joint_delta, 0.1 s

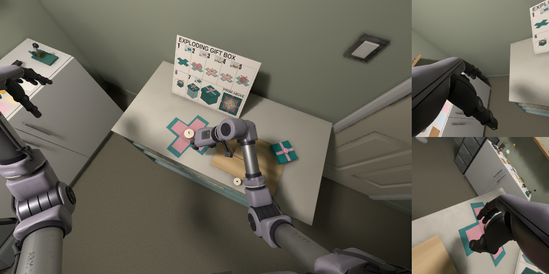R joints 11 -5 96 -152 93 104, 453 -46 101, 9 -5 -99, 18 98 -4, 49, tips 15 15 124, 23 79 125, 5 79 125, -11 40 66, -27 38 60. L joints 47 28 98 29 -107 4, 592 424 397, 0 0 -100, -100 0 0, 96, tips 15 12 123, 26 -105 124, 5 -106 125, -16 -106 122, -40 -102 103. Torso joints 676. Base. Head -10 68. Camera 216 -10 804, 37 -7 -93, -17 -98 0

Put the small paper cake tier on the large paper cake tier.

R392550639528502517501t500499500i500500500m500500500r500500500l500500500 L499499501498500500500 B500500500
